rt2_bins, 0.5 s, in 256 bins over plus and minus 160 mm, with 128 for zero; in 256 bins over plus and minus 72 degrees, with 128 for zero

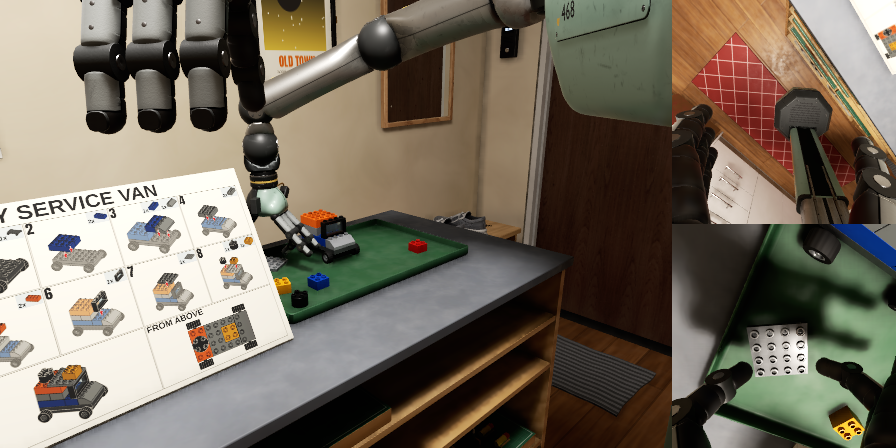R 599 -475 42, -1 1 -100, -98 21 1, 57, tips 0 -38 138, 23 102 130, 0 37 139, -23 101 131. L 437 207 395, 0 0 -100, 0 -100 0, 126, tips 0 76 145, 23 -74 147, 0 -74 147, -23 -74 147. Base. Camera 339 474 397, 11 -95 -29, -99 -10 -4

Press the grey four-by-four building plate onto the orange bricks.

0 130 127 118 128 128 128 135 128 128 128 128 128 128 128 128 128 128 129 127 128 128 128 128 128 128 0 128 128 128 128 128 128 128 128 128 128 128 128 128 128 128
